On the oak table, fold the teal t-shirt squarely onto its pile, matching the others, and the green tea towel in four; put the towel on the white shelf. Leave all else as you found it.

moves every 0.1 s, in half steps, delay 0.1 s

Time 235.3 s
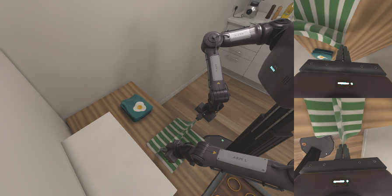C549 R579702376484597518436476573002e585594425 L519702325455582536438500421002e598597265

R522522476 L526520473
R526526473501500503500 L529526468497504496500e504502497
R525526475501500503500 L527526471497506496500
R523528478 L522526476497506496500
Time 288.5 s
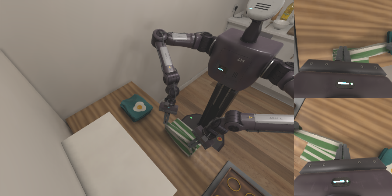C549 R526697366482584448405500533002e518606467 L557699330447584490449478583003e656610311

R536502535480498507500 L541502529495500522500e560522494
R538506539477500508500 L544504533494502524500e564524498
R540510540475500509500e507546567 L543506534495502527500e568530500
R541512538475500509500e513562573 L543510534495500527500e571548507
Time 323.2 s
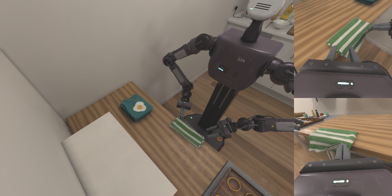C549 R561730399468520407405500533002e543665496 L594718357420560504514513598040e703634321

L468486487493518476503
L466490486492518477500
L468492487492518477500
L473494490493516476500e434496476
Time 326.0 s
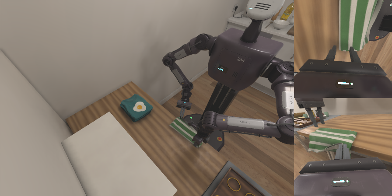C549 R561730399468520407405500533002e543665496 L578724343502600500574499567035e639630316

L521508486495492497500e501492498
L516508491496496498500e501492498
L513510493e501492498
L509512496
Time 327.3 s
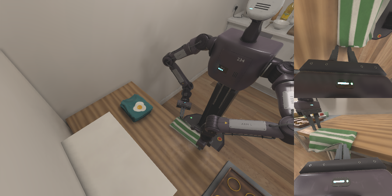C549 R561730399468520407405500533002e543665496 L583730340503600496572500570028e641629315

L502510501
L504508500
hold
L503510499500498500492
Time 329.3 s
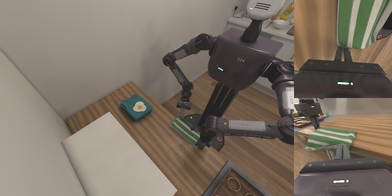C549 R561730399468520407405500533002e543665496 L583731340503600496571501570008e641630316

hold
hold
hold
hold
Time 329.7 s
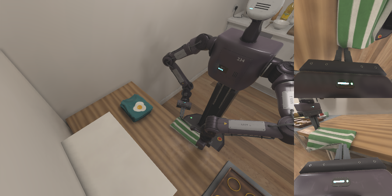C549 R561730399468520407405500533002e543665496 L583731340503600496571501570008e641629316

hold
hold
hold
hold
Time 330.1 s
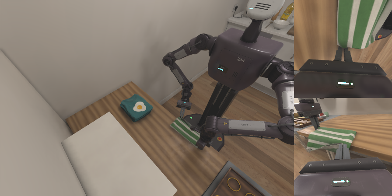C549 R561730399468520407405500533002e543665496 L583731340503600496571501570008e641629316

hold
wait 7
L504504500
L501498498
L497498494
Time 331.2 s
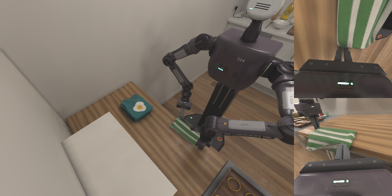C549 R561730399468520407405500533002e543665496 L583731339503600496571501570007e641629316

L493498492
L491498491
L491498488
L487498486
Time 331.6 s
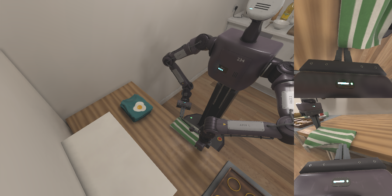C549 R561730399468520407405500533002e543665496 L581731338503600496571500570007e640629316

L487498486
L493498492
L499498497
hold
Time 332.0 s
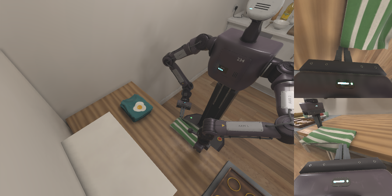C549 R561730399468520407405500533002e543665496 L578731335504600496571500570007e638629317

hold
hold
hold
hold
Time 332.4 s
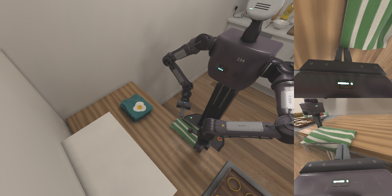C549 R561730399468520407405500533002e543665496 L578731335503600496571500570007e638629317

hold
hold
hold
hold
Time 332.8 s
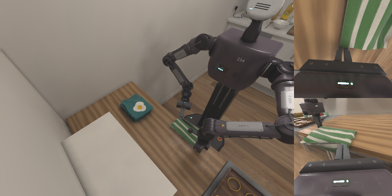C549 R561730399468520407405500533002e543665496 L578731335503600496571500570007e638629317

hold
hold
hold
hold
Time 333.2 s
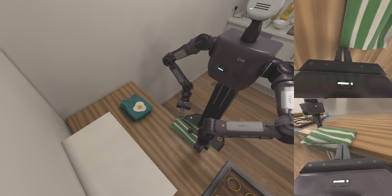C549 R561730399468520407405500533002e543665496 L578731335503600496571500570007e638629317

hold
hold
L501500498500500500513
L501500498500500500515
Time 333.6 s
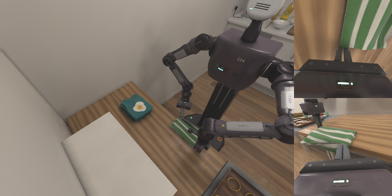C549 R561730399468520407405500533002e543665496 L578731335503600496571500570007e638629317

L501498498
hold
hold
hold
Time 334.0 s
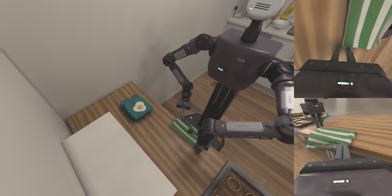C549 R561730399468520407405500533002e543665496 L578731335504600496571500570022e638629317

hold
L503496499500500500504
L503490499
L502482501500500500504
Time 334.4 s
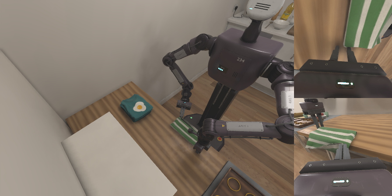C549 R561730399468520407405500533002e543665496 L578730334504600496571500570026e638629317

L498478504
L498476504502500501504
L498484508504502502500
L497492510504504502504
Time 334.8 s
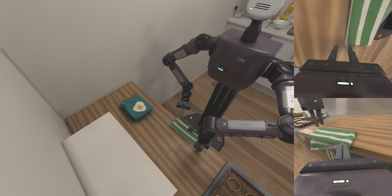C549 R561730399468520407405500533002e543665496 L578726335503600497571500570034e639627316

L492494514505504503500
L487494520505504503503
L484496525505504503500
L479496530505504503503e479500509
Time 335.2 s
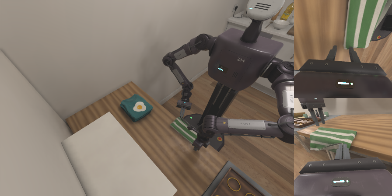C549 R561730399468520407405500533002e543665496 L575725338501600500574499568041e639627316

L477496533506504501500e473500513
L478498532506502501500e475502512
L487498520504502502500
L496498507
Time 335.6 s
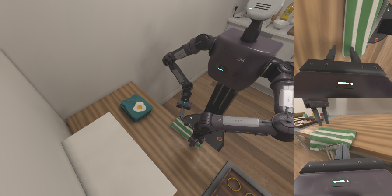C549 R561730399468520407405500533002e543665496 L570725345500600505575496566044e634627318

L502498501
hold
hold
hold
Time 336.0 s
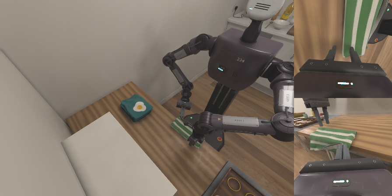C549 R561730399468520407405500533002e543665496 L570725345500600505575497565044e634627318

hold
hold
hold
hold
hold
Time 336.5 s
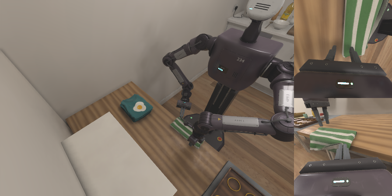C549 R561730399468520407405500533002e543665496 L570725345500600505575497566044e634627318

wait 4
L507506504501498498500
L510512507500496496500
L511514508500496496500
L510514507502496496500
L506516506
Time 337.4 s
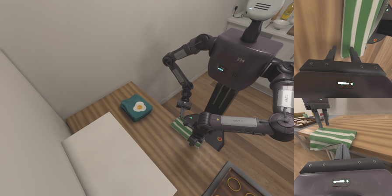C549 R561730399468520407405500533002e543665496 L571727347502600505574495567044e633629319

L504516502
L504516502
L504514502
L504510500
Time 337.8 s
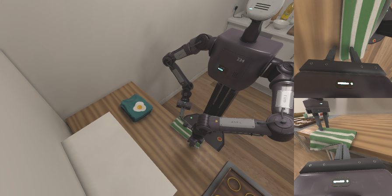C549 R561730399468520407405500533002e543665496 L572731347503600506573494568044e632631320

hold
L503502499500500500492
hold
hold
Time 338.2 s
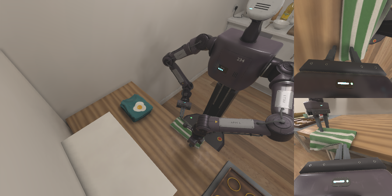C549 R561730399468520407405500533002e543665496 L572732347503600506573494568043e632631320

hold
L503502499500500500491
hold
hold
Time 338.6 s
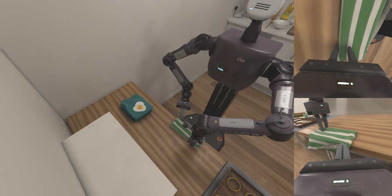C549 R561730399468520407405500533002e543665496 L572732348504600506573493568027e632631320

L503502499497500501490
L503504499497500501490
L504504500500500500500
L504504500500500500491
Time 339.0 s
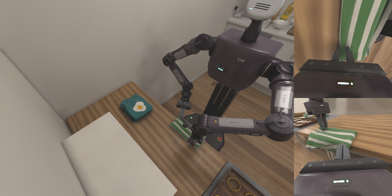C549 R561730399468520407405500533002e543665496 L572732347504600505573494568018e632631320

L504504500500500500491
L504504500500500500491
hold
hold
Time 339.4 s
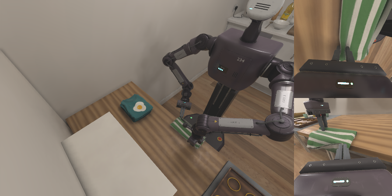C549 R561730399468520407405500533002e543665496 L572732347503600506573494568012e632631320

hold
L504506500500500500494
L504506500500500500494
L506504501500498500494
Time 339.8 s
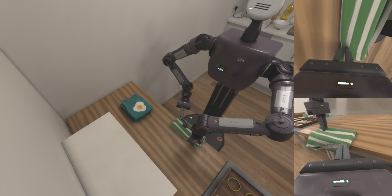C549 R561730399468520407405500533002e543665496 L572732347503600506573494568012e632631320

hold
L507508499500500500495
L507508499501502498495
L507506499501500498495
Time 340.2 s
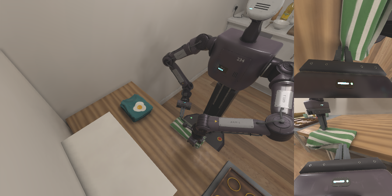C549 R561730399468520407405500533002e543665496 L571731347503600506573494568010e632631320

hold
L507508499
hold
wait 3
R505510503e509506505
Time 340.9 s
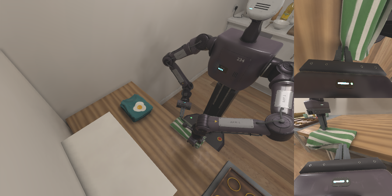C549 R561730399468520407405500533002e543665496 L571731347503600506573493568009e632631320

R506520506497500501500e520514509
R508524507e521516507
R506524506497498501500e519516503
R504522505e520516502
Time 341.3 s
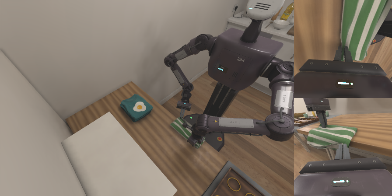C549 R562735400468519407405500532002e546668498 L571731347503600506573493568009e632631320

R503522504499500502510e518514501
R501524503499500502508
R501524503499500502520
R501520503
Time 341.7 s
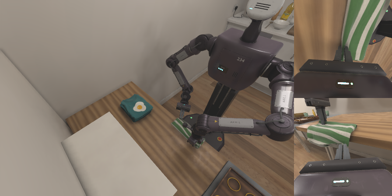C549 R562740401469517407405500532002e550671498 L571731348503600506573493568009e632631320

R499514502500500500521
R500508500
R504504500
R505502503
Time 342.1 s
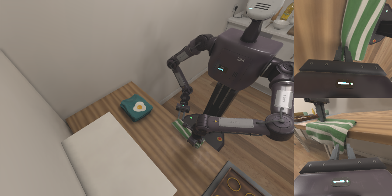C549 R561743402469517407405500532023e552673497 L571731347503600506573493568009e632631320

R504500505
R506498510
R512496516500500500503
R515492522e512494525
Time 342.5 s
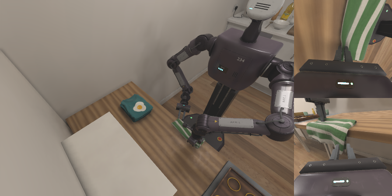C549 R562743403469517407405500532023e552673497 L571731347503600506573493568009e632631320

R516488525500500500505e514492533
R515488522e507490524
R510484515502500501500
R503480506512494502500
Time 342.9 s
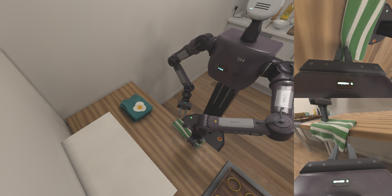C549 R565741408469517407405500532028e555671503 L571731348503600506573494568009e632631320

R503474499521486502504
R502466496525484504500
R502460496527482505500
R500456496527482505500
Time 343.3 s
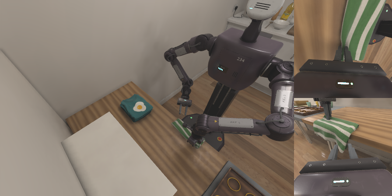C549 R566735408477531408403493522032e547661507 L571731348503600506573493568009e632631320

R501454494526482503504
R502458492526484503500
R500462491525484504500
R498468487527482505500
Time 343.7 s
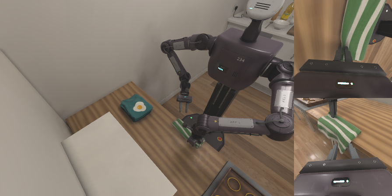C549 R565725407487549414401487507036e539646513 L571731348503600506573493568009e632631320

R493472483528482504504
R487474477526482503500
R483476473525482504500
R480478469527482505500
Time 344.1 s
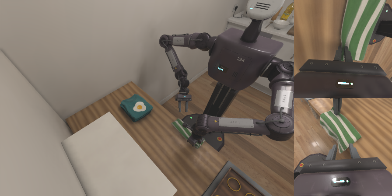C549 R563719403497565424402484491040e536635514 L571731348503600506573493568009e632631320

R478480465528484504503
R476482464528484504500
R476486464528482504500
R477490467528482504500e460508422
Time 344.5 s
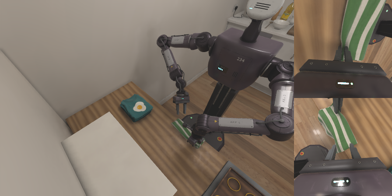C549 R557715395503579439404484475043e531634507 L571731348503600506573493568009e632631320

R479494471528482504500e462504414
R481500476529484505500
R485504478529484505500
R486506476527482505500
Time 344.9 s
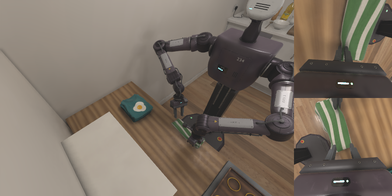C549 R552714388507590457409488460043e523636490 L571731347504600506573493568009e632631320

R486510476527482505500
R486514479528484504500
R486518479528484504500
R486520479527484505500
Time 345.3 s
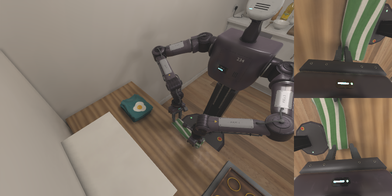C549 R548716383509597477415495447043e520636470 L571731347503600506573493568009e632631320

R488524480527482505500e509488407
R489528483527482505500e514476403
R488528484525484504500e519476410
R492516489514492503500e515486442
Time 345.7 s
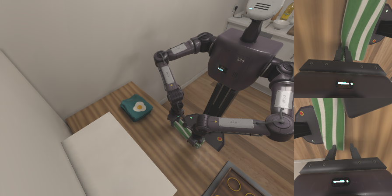C549 R545722379507600499423505436043e522633450 L571731347503600506573493568009e632631320

R497504496504498502500
hold
hold
hold
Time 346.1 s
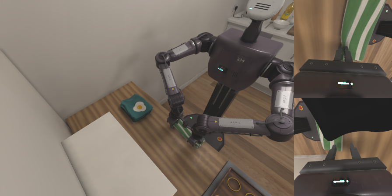C549 R544724378506600503425507434043e524631443 L571731348503600506573493568009e632631320

R507506504500504500500
R513512509500508500500e500500500
R514514512500508500500
R513512509500508500500
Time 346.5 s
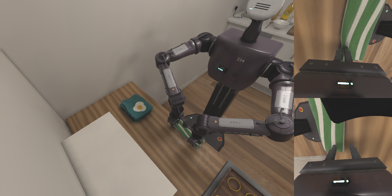C549 R545726379506600503422507437043e524631444 L571731347503600506573493568009e632631320

R510516507500506500500
R505518503
R504516502
R504516502
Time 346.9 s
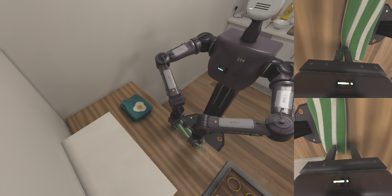C549 R547730380507600503420507440043e524633444 L571731347503600506573493568009e632631320

R504512502
R502506501
hold
hold
R500500500500500500492
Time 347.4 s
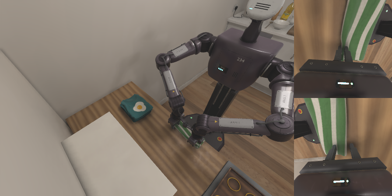C549 R547732381507600503420507440043e524635444 L571731347503600506573493568009e632631320

hold
hold
hold
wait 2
R502500501499500502492
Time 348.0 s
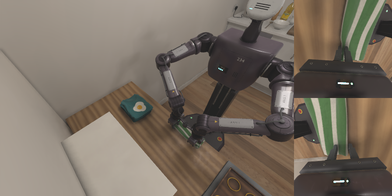C549 R547732381507600503420507440036e524635444 L571731347503600506573493568009e632631320

hold
R502500501500500500497
hold
hold
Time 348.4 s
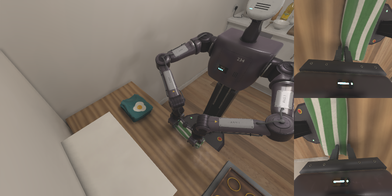C549 R547732381506600503420507440025e524635444 L571731347503600506573493568009e632631320

R502500501500500500492
hold
hold
hold
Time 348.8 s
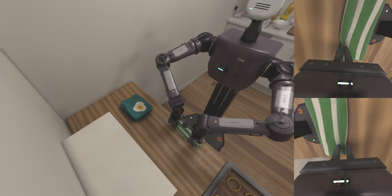C549 R547732381507600503420507440018e524635444 L571731347503600506573493568009e632631320

R502502501500500500492
hold
R503502499500500500494
R503502499500500500494
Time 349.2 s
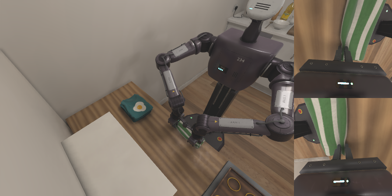C549 R547732381507600503420507440013e524635444 L571731347503600506573493568009e632631320

R502502501500500500494
R502502501500500500494
R502502501500500500495
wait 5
R499494497496496503500 L507500499497502501500
R496486495495494504500 L507492499495504504500
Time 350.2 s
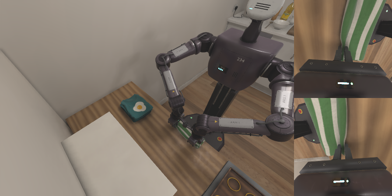C549 R547731381506600503421507440011e524635444 L571731347503600506573494568009e632631320

R494478494497494505500 L504484500495504504500
R496472495497494505500 L503476499495502504500
R494470494495494504500 L501472498495502504500
R492468493495494504500 L498468499495502504500
